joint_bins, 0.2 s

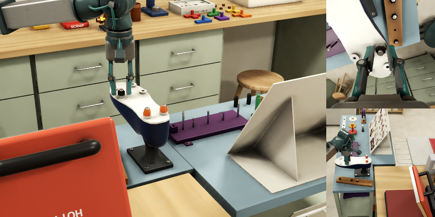R joints 44 102 186 186 0 -102 66, 640 -563 171, 0 0 -100, -94 34 0, 26. Torso joints 648. Base. Camera 215 -1620 667, 41 80 -44, 89 -46 1

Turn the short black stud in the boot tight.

128 128 128 128 128 128 43 68 128 128 128 128
